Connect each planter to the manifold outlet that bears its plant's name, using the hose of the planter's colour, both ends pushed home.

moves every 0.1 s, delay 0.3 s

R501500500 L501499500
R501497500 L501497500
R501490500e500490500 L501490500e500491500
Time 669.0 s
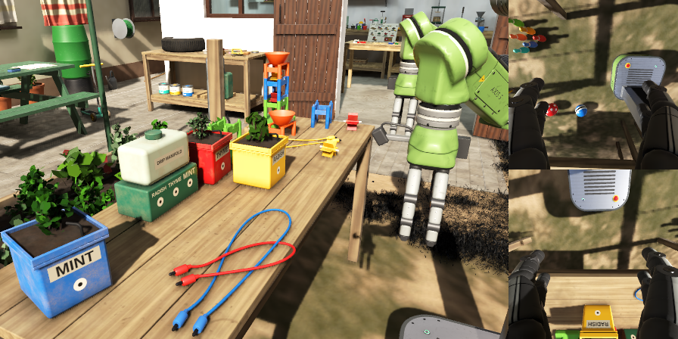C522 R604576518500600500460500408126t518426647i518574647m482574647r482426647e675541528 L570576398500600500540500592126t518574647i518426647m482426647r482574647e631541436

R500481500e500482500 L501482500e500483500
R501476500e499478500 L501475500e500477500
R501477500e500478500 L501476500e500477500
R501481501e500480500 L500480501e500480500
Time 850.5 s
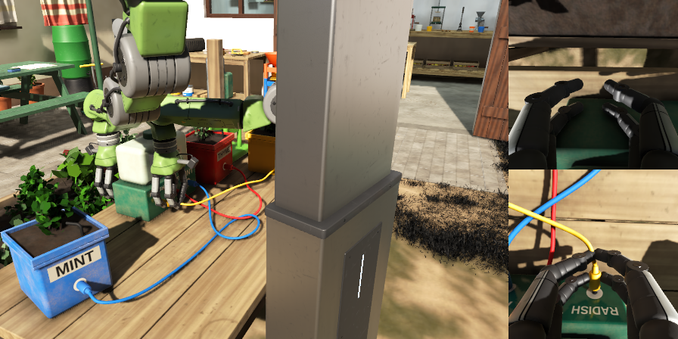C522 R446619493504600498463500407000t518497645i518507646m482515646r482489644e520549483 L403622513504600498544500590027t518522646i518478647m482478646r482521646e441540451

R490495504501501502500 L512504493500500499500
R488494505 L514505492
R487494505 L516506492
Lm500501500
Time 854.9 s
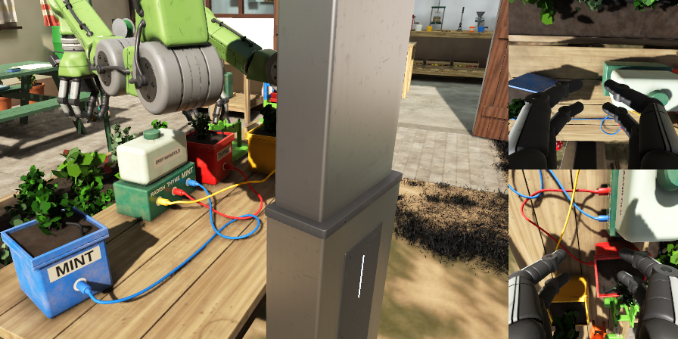C522 R466570536502600503413501549070t519457647i518543646m482543647r482457647e524532488 L401558488500600501543500591027t518522646i518478647m482479646r482522647e447521433

R512494536502533499500
R514496536502532499500
R517497538501532499500
R521498541501532499500
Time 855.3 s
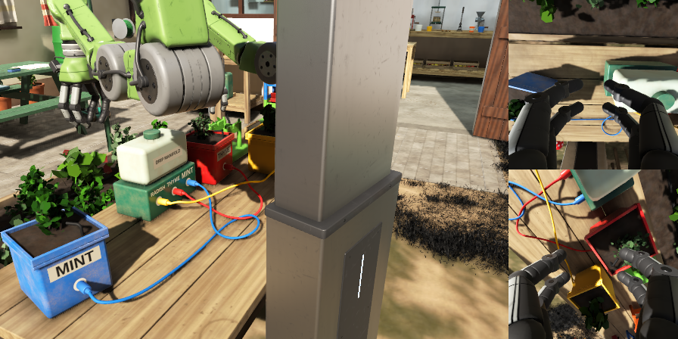C522 R468566551506600503446501584070t519457647i518543646m482543647r482457647e518528496 L401560487500600500543500590027t518522646i518478647m482479646r482522647e448523432

R525501544501533498500
R528503545501533498500
R531504546501534499500
R533506546501534499500
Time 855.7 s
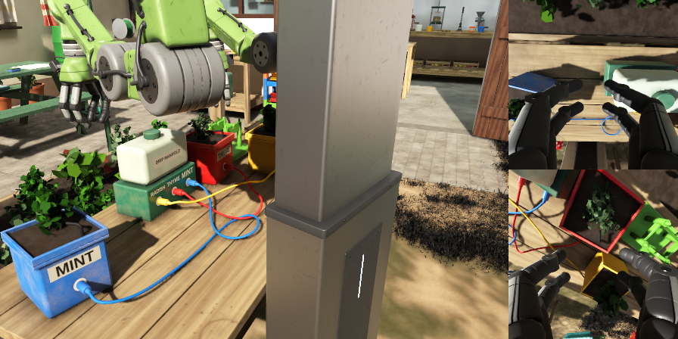C522 R476566567508600500489501599070t519457647i518543646m482543647r482457647e515523506 L401560487500600500543500590027t518522646i518478647m482479646r482522647e448523432

R535508545501534498500e504495536
R536510544501533498500e506496536
R537512542501533499500e509496536 Le499499501
R537514539500533499500e511494536 Le499497501
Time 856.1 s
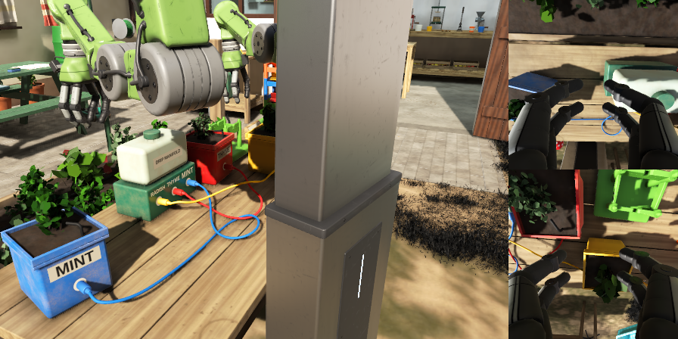C522 R488568587510599495538501593070t519457647i518543646m482543647r482457647e515519519 L401560488500600500543500590027t518522646i518478647m482479646r482522647e448523432

R537517535500533499500
R536519532500533499500
R535523526501533499500
R533527520501534499500
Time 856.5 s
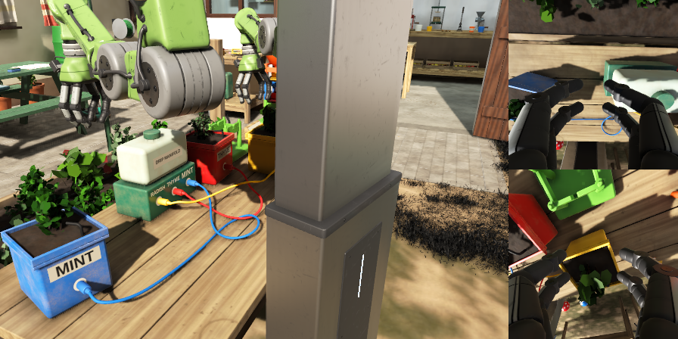C522 R503574604508599489576501565070t519457647i518543646m482543647r482457647e518516535 L401560488500600500543500590027t518522646i518478647m482479646r482522647e448523432

R530531511500533499500
R526533505500532500500
R521535497500529500500
R517535492500526500500
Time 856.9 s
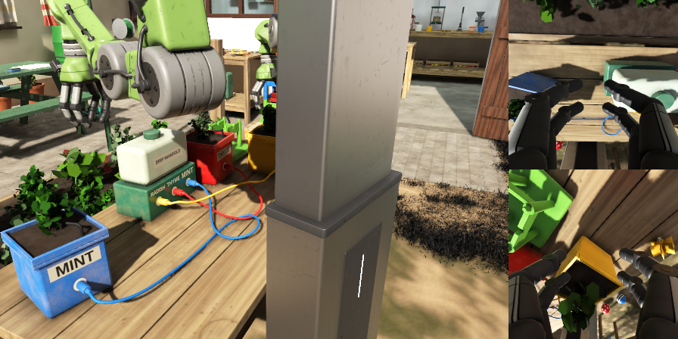C522 R517584615503599485598500522070t519457647i518543646m482543647r482457647e525513547 L401560488500600500543500590027t518522646i518478647m482479646r482522647e448523431

R513535487500523499500
R510535485500521500500
R507536484500517500500
R506534485500514500500
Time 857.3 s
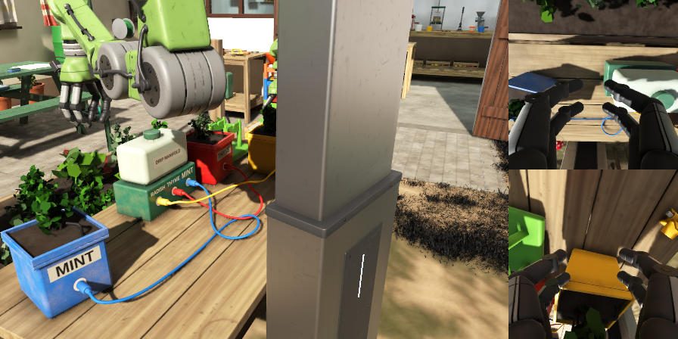C522 R526598614497598483598500481070t519457647i518543646m482543647r482457647e531516550 L401560488500600500543500590027t518522646i518478647m482479646r482522647e448523431

R504528488501509500500
R502519493501504500500
R500509497
hold
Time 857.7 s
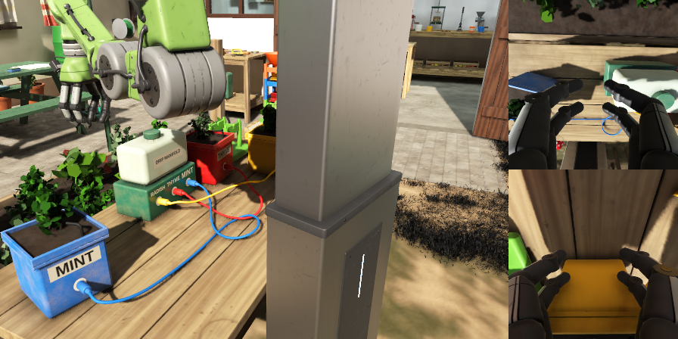C522 R529613608493598483591500458070t519457647i518543646m482543647r482457647e534523546 L401560488500600500543500590027t518522646i518478647m482479646r482522647e448523431

hold
hold
hold
hold
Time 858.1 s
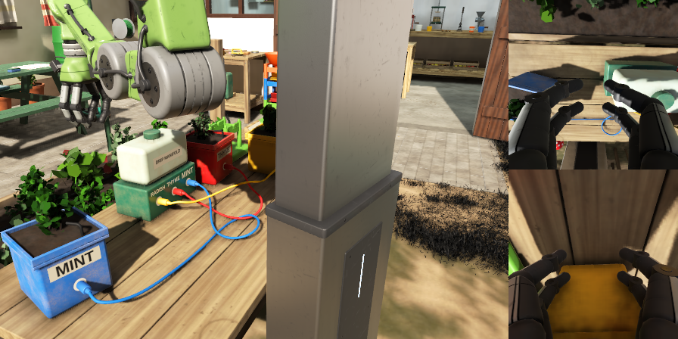C522 R529617607492598484590500457070t519457647i518543646m482543647r482457647e534526546 L401560488500600500543500590027t518522646i518478647m482479646r482522647e448523432

R500498498500501500500
hold
R500498497500500500500
hold
hold
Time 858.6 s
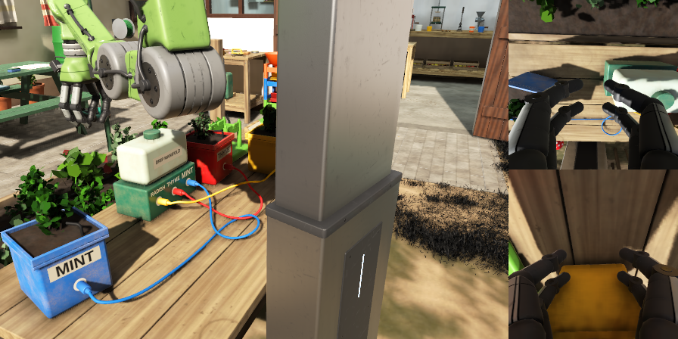C522 R529617607492598484590500457070t519457647i518543646m482543647r482457647e534526545 L401560488500600500543500590027t518522646i518478647m482479646r482522647e448523432

hold
R499502498e499496503
R498506497
R497510493
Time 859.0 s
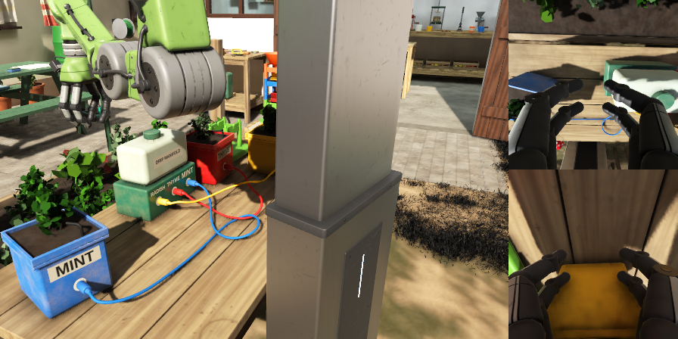C522 R529617607492598484590500457070t519457647i518543646m482543647r482457647e534526545 L401560488500600500543500590027t518522646i518478647m482479646r482522647e448523432

R495512489
R493508484501500500500
R492502480
R490501474
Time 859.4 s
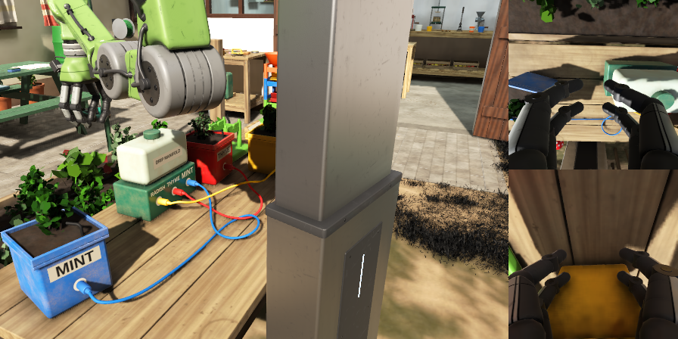C522 R528619606492598484590500457070t519457647i518543646m482543647r482457647e534526545 L401560488500600500543500590027t518522646i518478647m482479646r482522647e448523432

R488501469
R487502466
R487502465
R487502465
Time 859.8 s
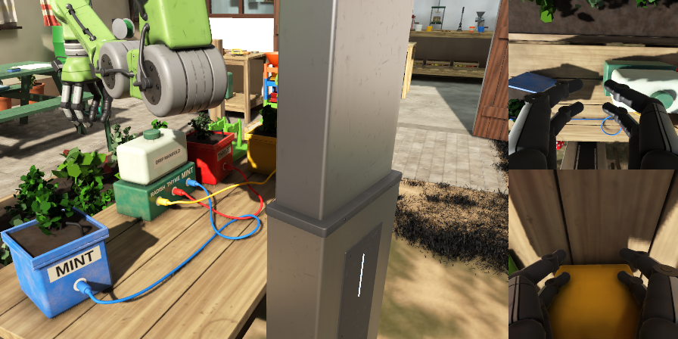C522 R526621603493599487590501457070t519457647i518543646m482543647r482457647e533529538 L402560489500600499543501590027t518522646i518478647m482479646r482522647e448523432

R488503467
R490503473
R493503479
R495503483r500501500
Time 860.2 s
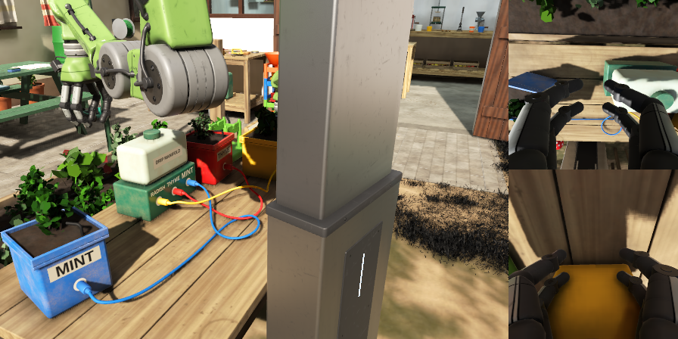C522 R522621594493599487590500456070t519457647i518543646m482542647r482456647e531532528 L401560488500600500543500590027t518522646i518478647m482479646r482522647e448523431

Rr500502499
R499502491
R501502495
R503502500m500502500
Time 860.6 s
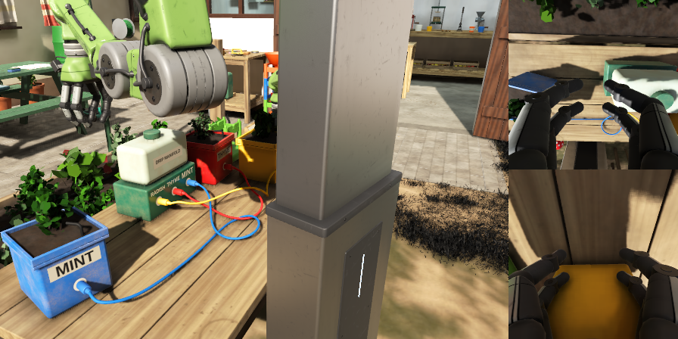C522 R520621589493599487590501456070t519457647i518543646m482542647r482456647e531533524 L401560488500600500543500590027t518522646i518478647m482479646r482522647e448523431

R504501503r500503500
R503500503
R502499502500499500500m500499500r500500501
R501499500m500499500
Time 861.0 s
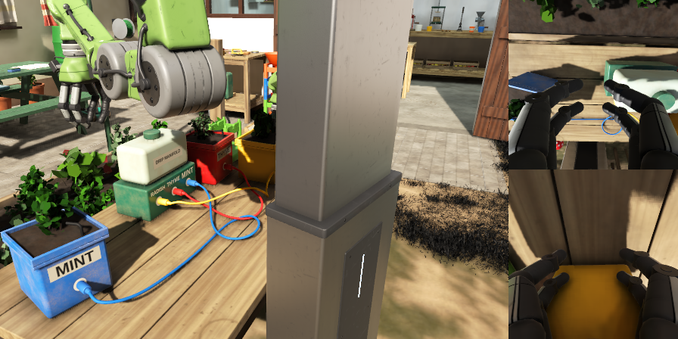C522 R520621588493599485590500456070t519457647i518543646m482543647r482456646e531532525 L401560487500600500542500591027t518522646i518478647m482479646r482522647e448523431

hold
hold
hold
R500492499t500506500i500495500m500495500r500505500
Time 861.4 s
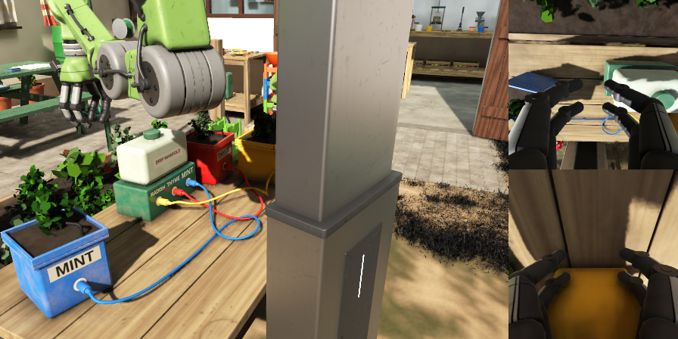C522 R521622589493598484590500457070t519457647i518543646m482543647r482457647e531532527 L401560488500600500543500590027t518522646i518478647m482479646r482522647e448523432

R500485500t500510500
R502476503t500505500i500495500m500495500r500505500
R503469504t500505500i500495500m500495500r500505500
R503461506i500495500m500495500r500505500
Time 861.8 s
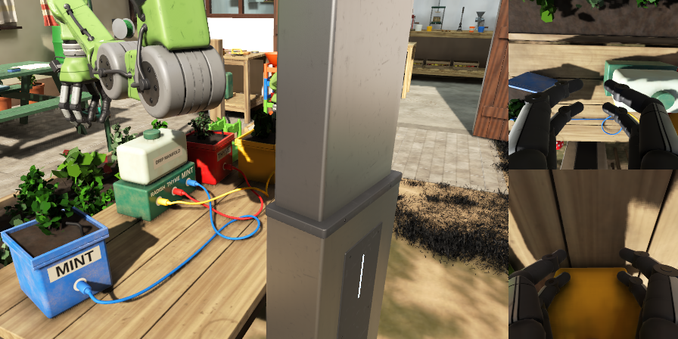C522 R521621590493599484590500457068t519458647i518542646m482542647r482458647e531532527 L401560488500600500543500590027t518522646i518478647m482479646r482522647e448523432

R502458504t500501500i500498500m500498500r500502500
R501457502t500511498i500485497m500485497r500516497
R500457498t500501500i500498500m500498500r500502500
R499453495
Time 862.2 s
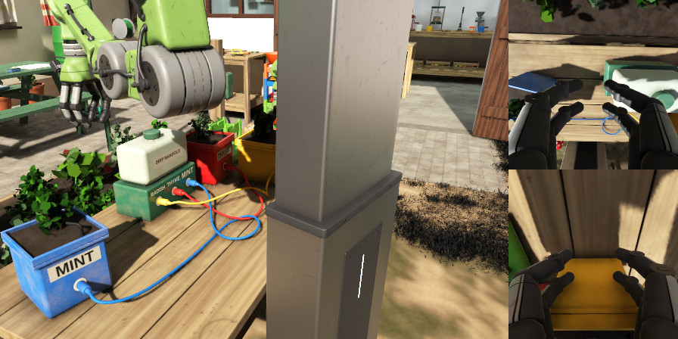C522 R522609592493599485590500457054t519466647i518536646m482536647r482464647e531527526 L401560488500600500543500590027t518522646i518478647m482479646r482522647e448523432

R498449494
R498448493
R497451492t500499500
R498463494
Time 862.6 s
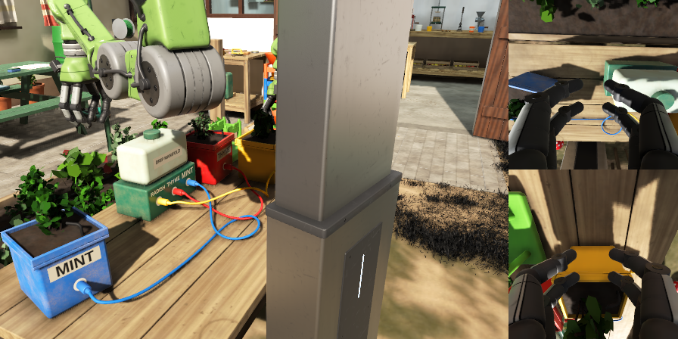C522 R522591592493599485590500457045t519469646i518531646m482530646r482470646e532518525 L401560488500600500543500590027t518522646i518478647m482479646r482522647e448523432

R499477496
R500489498
hold
hold
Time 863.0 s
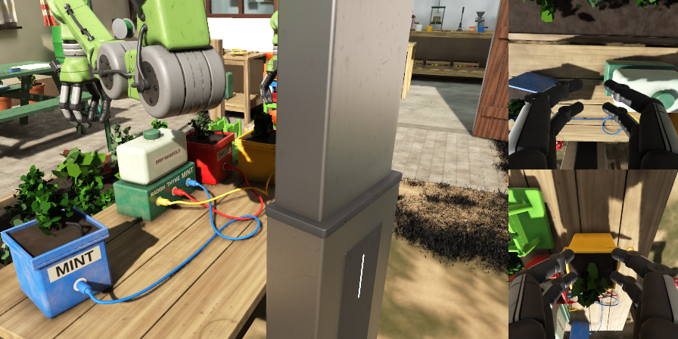C522 R521572590493599485590500457049t519467647i518533646m482533647r482468647e531510522 L401560487500600500543500590027t518522646i518478647m482479646r482522647e448523432

hold
hold
hold
hold
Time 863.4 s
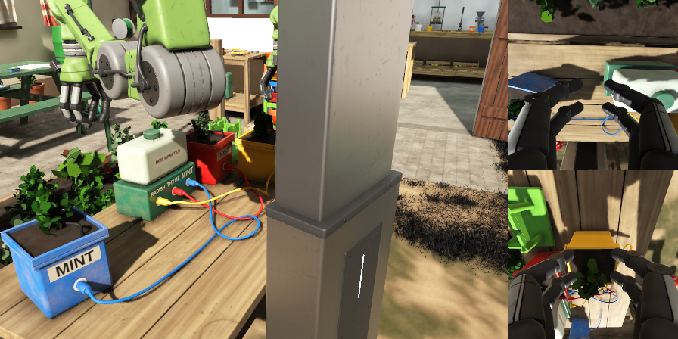C522 R521569590493599485590500457049t519467647i518533646m482533647r482468647e531509522 L401560488500600500543500590027t518522646i518478647m482479646r482522647e448523432

hold
hold
hold
hold
